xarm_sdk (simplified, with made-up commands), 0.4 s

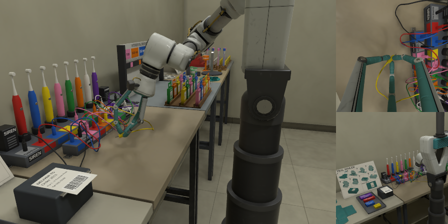R 416 -71 66, 40 15 -91, 75 -63 22, 9, tips 0 -12 199, 7 3 198, -11 6 199. Base. Camera 45 644 391, 28 -91 -31, -96 -29 -1
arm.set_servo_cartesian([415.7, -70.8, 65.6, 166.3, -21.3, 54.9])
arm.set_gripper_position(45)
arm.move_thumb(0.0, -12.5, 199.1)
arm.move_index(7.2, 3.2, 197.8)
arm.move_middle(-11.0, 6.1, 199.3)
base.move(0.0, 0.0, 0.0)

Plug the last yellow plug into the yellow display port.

arm.set_servo_cartesian([450.2, -107.6, 68.5, 161.8, -25.6, 39.8])
arm.set_gripper_position(0)
arm.move_thumb(0.0, -8.1, 197.7)
arm.move_index(6.7, 2.4, 197.9)
arm.move_middle(-7.0, 1.1, 197.3)
base.move(0.0, 0.1, 0.0)
